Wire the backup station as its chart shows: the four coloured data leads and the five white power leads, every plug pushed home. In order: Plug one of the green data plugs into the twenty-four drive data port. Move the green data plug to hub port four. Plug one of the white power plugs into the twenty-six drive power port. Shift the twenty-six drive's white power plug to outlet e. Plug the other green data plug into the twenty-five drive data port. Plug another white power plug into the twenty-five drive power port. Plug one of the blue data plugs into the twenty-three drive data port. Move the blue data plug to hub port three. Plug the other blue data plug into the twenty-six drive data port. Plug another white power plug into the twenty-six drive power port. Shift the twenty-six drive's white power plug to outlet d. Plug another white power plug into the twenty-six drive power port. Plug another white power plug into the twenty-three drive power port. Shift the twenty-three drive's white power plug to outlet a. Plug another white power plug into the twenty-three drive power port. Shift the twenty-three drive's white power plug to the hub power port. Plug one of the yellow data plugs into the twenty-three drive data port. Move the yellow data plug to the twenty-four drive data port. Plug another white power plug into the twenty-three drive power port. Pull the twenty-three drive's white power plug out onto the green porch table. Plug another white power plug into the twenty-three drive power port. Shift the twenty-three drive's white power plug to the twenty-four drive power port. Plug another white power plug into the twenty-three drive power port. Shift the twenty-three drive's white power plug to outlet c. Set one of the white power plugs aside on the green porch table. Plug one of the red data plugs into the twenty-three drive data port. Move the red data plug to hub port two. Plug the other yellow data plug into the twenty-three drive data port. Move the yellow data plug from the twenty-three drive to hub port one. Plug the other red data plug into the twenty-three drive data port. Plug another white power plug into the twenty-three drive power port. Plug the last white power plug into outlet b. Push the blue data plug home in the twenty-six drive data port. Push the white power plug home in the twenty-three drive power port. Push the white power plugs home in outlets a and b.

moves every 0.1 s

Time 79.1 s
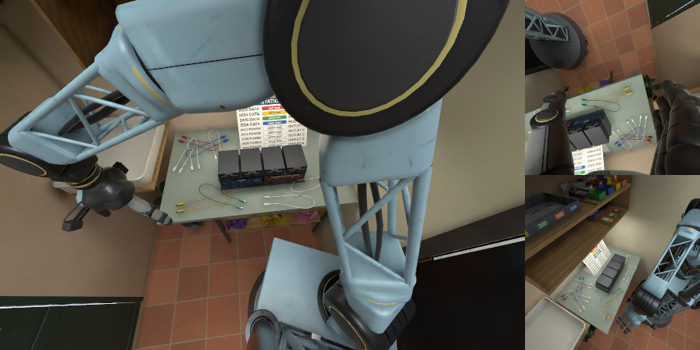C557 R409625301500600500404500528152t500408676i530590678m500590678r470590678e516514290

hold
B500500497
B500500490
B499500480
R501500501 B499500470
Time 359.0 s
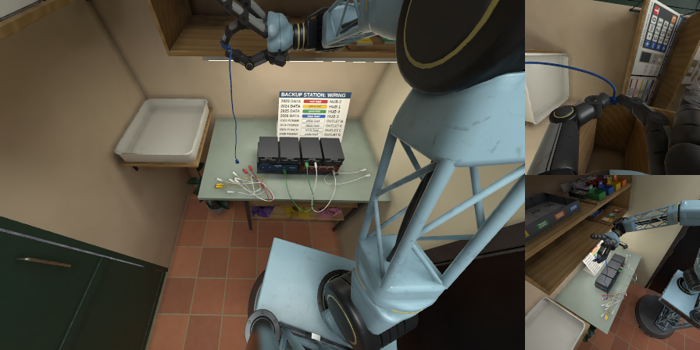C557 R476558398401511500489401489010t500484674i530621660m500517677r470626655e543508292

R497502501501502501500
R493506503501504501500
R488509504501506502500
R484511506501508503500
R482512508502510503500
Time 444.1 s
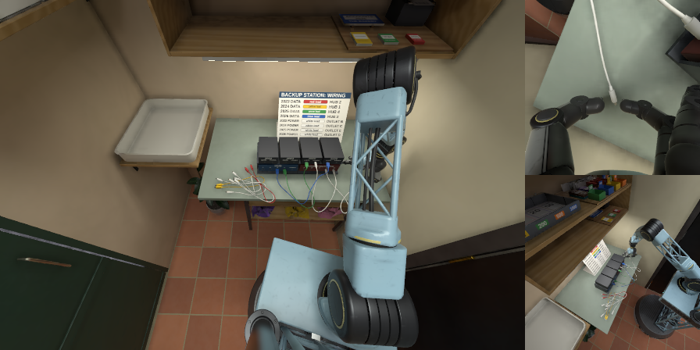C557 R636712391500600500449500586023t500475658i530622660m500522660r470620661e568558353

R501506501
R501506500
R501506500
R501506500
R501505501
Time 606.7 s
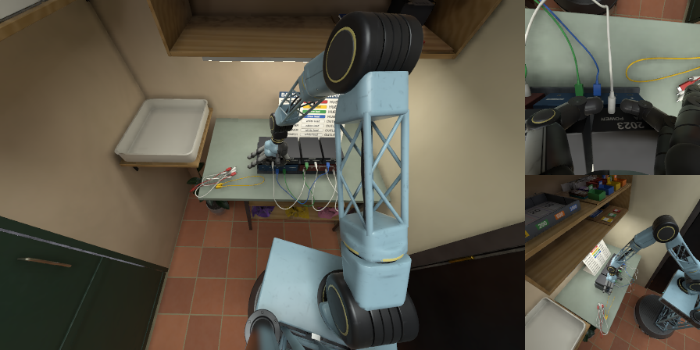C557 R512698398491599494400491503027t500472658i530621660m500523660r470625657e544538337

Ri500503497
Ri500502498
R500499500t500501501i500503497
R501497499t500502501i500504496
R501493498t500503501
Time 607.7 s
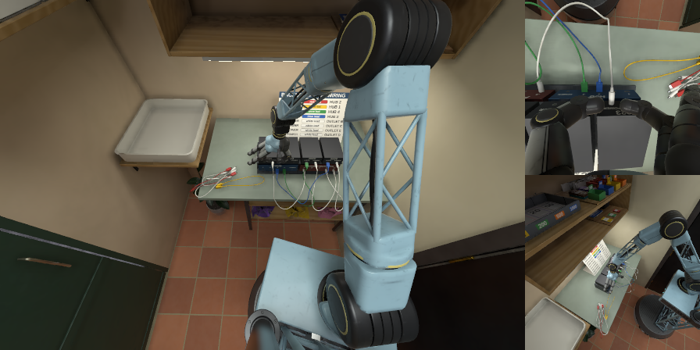C557 R513687396491599495400491502023t500475658i530620661m500522660r470625657e546532331

hold
hold
Ri500503497
Rt500500501i500505496m500501502
Rt500490510m500511510
Rt500467520m500534519
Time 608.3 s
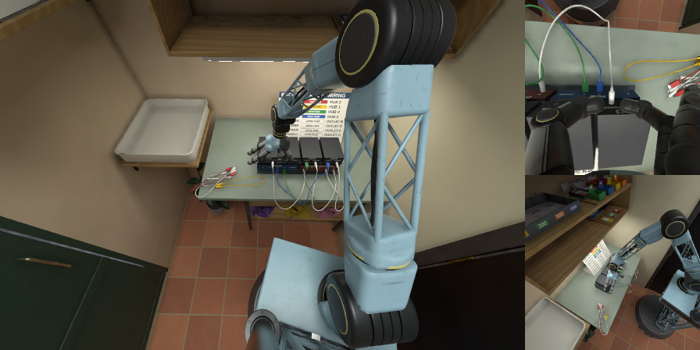C557 R513687396491599494400491502027t500474660i530621660m500524663r470625657e546531330

Rt500449519i500504496m500554517
Rt500445509m500551509
Rt500458500i500503497
Rt500476496i500504496m500519497
Rt500489497
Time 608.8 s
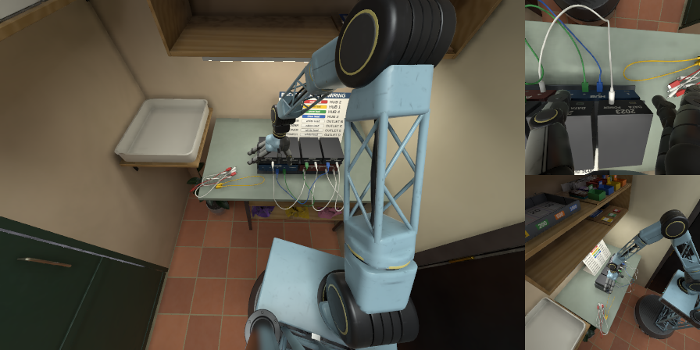C557 R513687396491599494400491502150t500411677i530621660m500584679r470625657e546531330

hold
Rt500501498i500503497m500499499
Rt500504501m500484505
Rt500526508m500480506
Rt500529509m500480505
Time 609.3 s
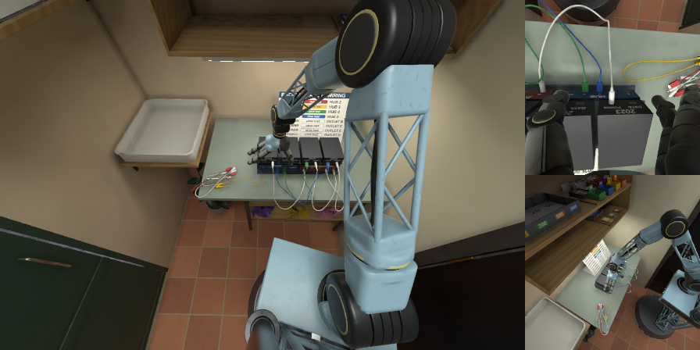C557 R513687396491599494400491502141t500414678i530621661m500578682r470625657e546531330

Rt500526507m500480504
Rt500516503m500480503
Rt500509501m500480502
Rt500508500m500482500
Rt500508499m500487499
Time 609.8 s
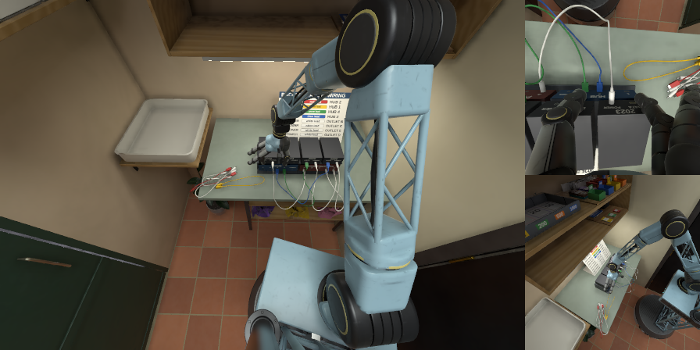C557 R513687396491599494400491502089t500440685i530620661m500552686r470625657e546531330

Rt500509499m500491499
Rt500511498m500492498
Rt500512498m500493498
Rt500512497m500494498
R500500500501500500500t500528493i500505496m500479495
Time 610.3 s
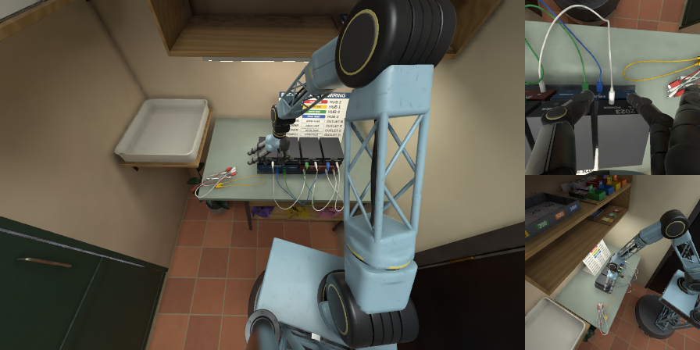C557 R513687396491599494400491502057t500456682i530620661m500536683r470625657e546531330

R500499498505500501500t500521493m500484495
R500499496509501502500t500514495m500490496
R500499494513501503500t500504497
R500499494516501503500
R501501493519501503500
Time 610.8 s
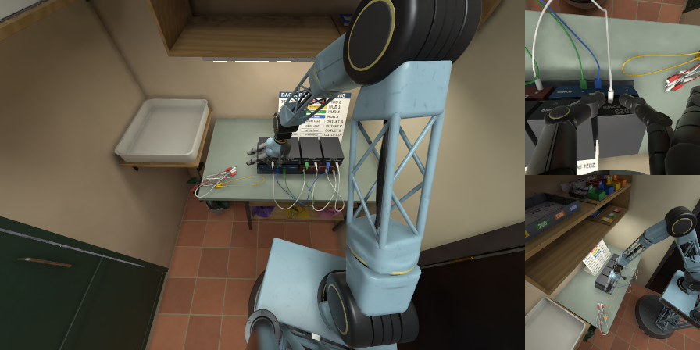C557 R513687394488599511401487502023t500475676i530625657m500522678r470625657e547526324

R500503493520502503500
R500506495521502502500
R498507497520502500500
R498507497518501497500e459501492
R498505498517501496500e460504495
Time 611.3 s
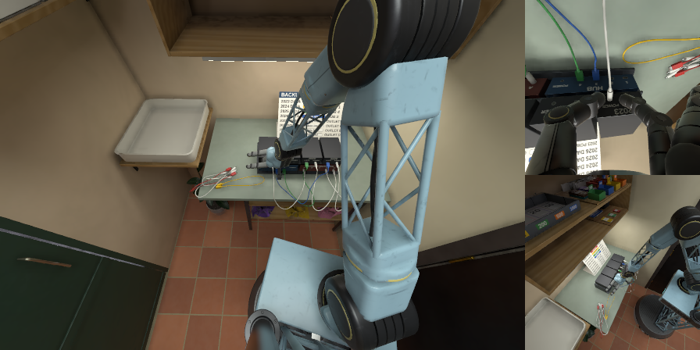C557 R512689393486590541401484500024t500475676i530625657m500522678r470625657e536523318

R499505499517501495500e463508499
R499506499517501493500e460512501
R499507500515501492500
R499509501513501493500
R499510503509500495500
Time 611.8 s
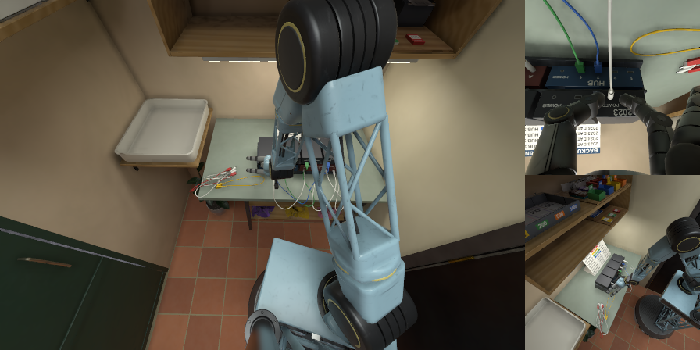C557 R512692394496576565400495499024t500475676i530625657m500522678r470625657e519528319

R500511503
R500508503
R500505501
hold
hold
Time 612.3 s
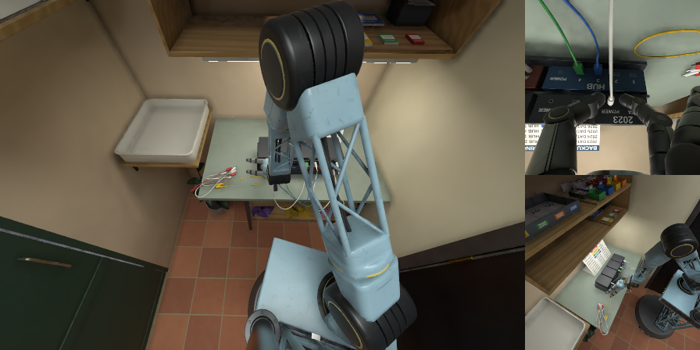C557 R512695395497573568400498499024t500475676i530625657m500522678r470625657e515533322

hold
hold
R501500500t500503500m500496500
R501499499t500505500m500494500
hold
Rt500505500m500494500
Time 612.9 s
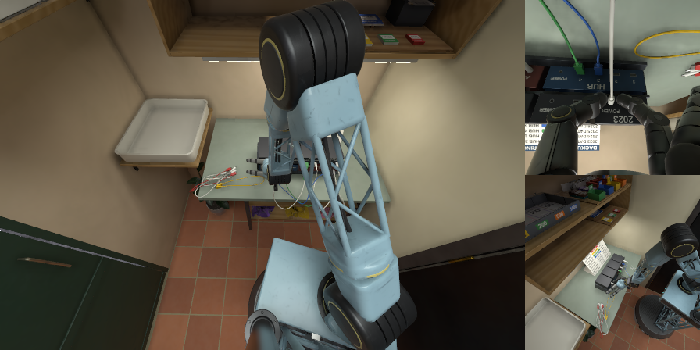C557 R512695394497573568400498498015t500479676i530625657m500517678r470625657e515532322

Rt500505500m500494500
R501500500t500505500m500494500
Rt500499500m500494500
Rt500505498i500498501m500490496r500499501
Rt500517492i500495504m500473485r500495504
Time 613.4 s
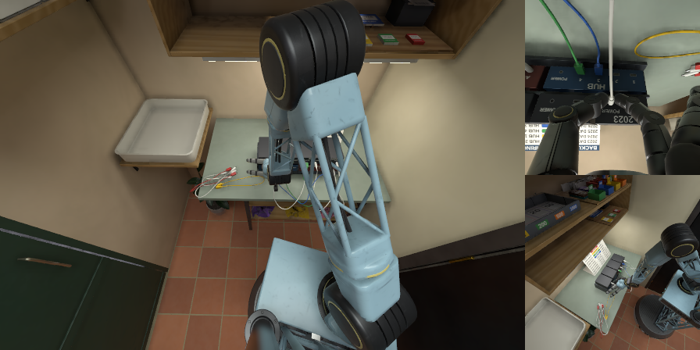C557 R512695394497573568400498498008t500481676i530624658m500512679r470624657e515532322

Rt500529485i500493506m500460473r500493506
Rt500531483i500492506m500457470r500493506
Rt500531484i500492506m500457471r500492506
Rt500530484i500492506r500492506
Ri500492505r500492506
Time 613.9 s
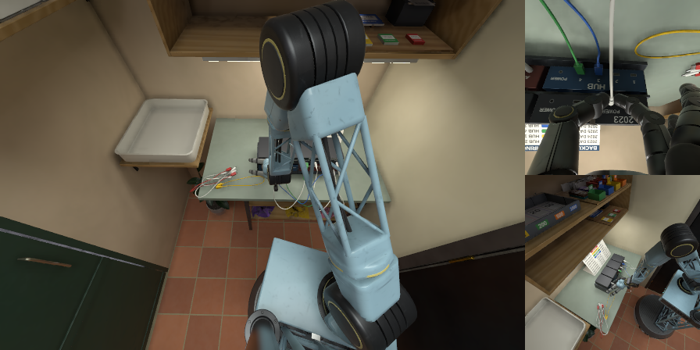C557 R512695395497573568400498498005t500483675i530613666m500511678r470613666e515532322

Ri500508494r500509493
Ri500514489r500514489
Ri500513490r500511491
Ri500508493r500507494
hold
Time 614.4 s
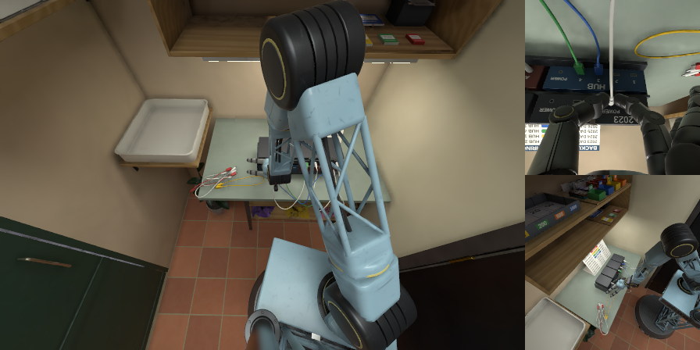C557 R512695395497573568400498498005t500483675i530625657m500511678r470624658e515532322

hold
hold
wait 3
R500500497
R500500494
R500500491
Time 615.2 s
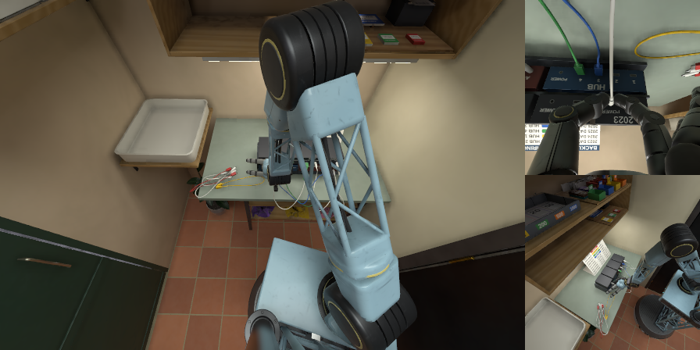C557 R512695394497573568400498498005t500483675i530626655m500511678r470626655e515532321

R500499488
R500499487
R500499489
R500500493
hold
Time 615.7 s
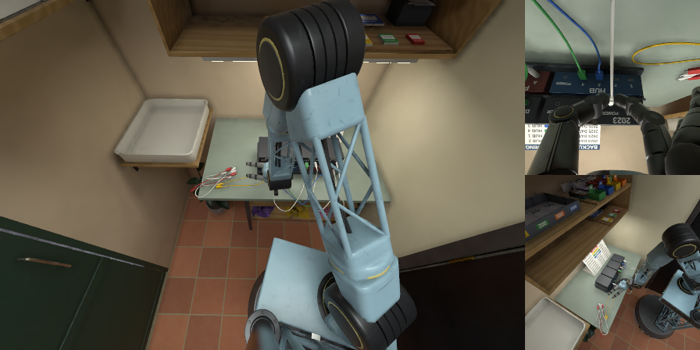C557 R512695389497573568400498498005t500483675i530626655m500511678r470626655e514532320

hold
hold
R499494494498501500500
R500489489495502500500
R507487486492502500500
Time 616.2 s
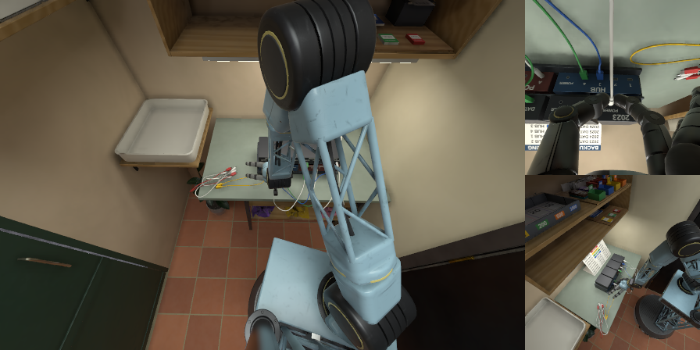C557 R512692386498576565400497500005t500483675i530626655m500511678r470626655e515529317

R516490489490502500500
R527499499490502501500
R535508508492502501500
R541512510494501501500
R541512506497501501500
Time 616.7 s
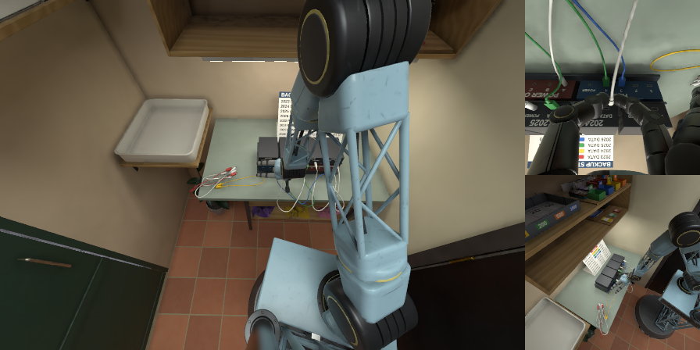C557 R528694386499584554400497503005t500483675i530626655m500511678r470626655e528525318

R537516499500501502500
R530525493503500502500
R521531490506499503500e525529539
R512533489508498503500
R508527499509498503500
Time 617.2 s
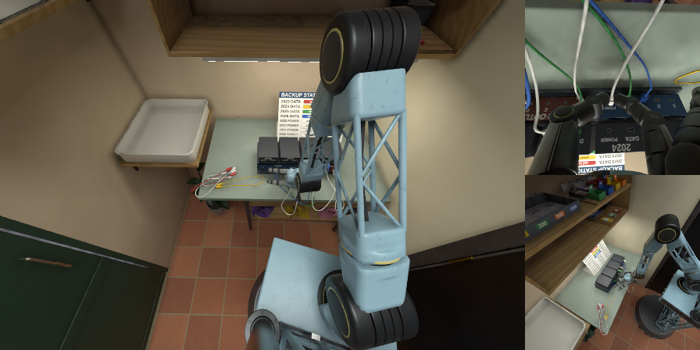C557 R539708384495579561400493502005t500483675i530626655m500511678r470626655e540536335

R505520509509498503500
R504512515508499503500
R503507514506499502500
R501503509
hold
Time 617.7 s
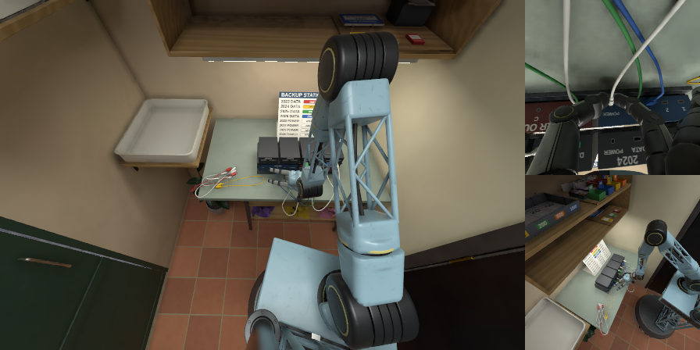C557 R541713390492573568401489499005t500483675i530626655m500511678r470626655e544547345

hold
R500499500
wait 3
R500499504500499500500
R500499508
R501499509
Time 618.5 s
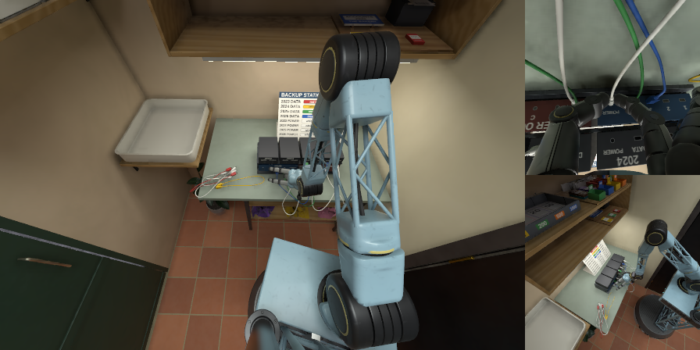C557 R541712392491573568401489498005t500483675i530626655m500511678r470626655e545547345

R500499506
R500499505
R500499505
R500500505
hold
